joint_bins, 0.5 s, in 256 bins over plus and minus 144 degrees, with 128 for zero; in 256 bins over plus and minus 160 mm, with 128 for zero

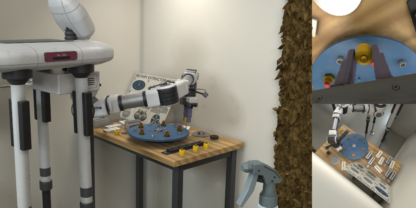R joints 57 101 -86 85 -76 98 -127, 774 -127 99, -7 3 -100, -40 -92 0, 26. Torso joints 591. Base. Camera -824 -1472 595, 70 69 -20, 70 -71 1

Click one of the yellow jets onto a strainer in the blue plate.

121 129 129 133 132 128 141 0 128 128 128 128
